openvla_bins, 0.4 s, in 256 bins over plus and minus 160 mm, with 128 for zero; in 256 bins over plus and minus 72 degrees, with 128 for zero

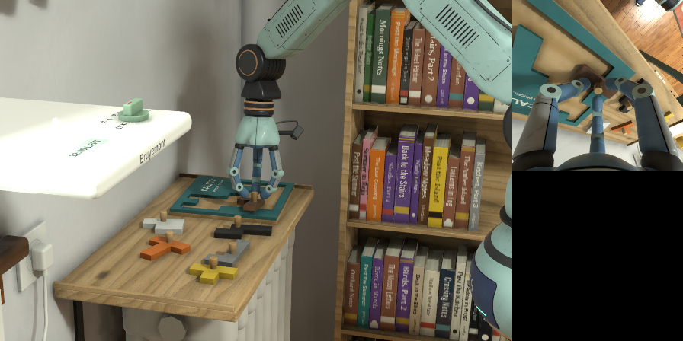R -2 40 1690, -5 99 16, -6 15 -99, 27, tips 0 -22 147, 19 11 147, -19 10 146. Camera 1443, 1 -95 -31

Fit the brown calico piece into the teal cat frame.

128 131 129 128 128 128 49 128 128 128 128 128 128 128 128 128
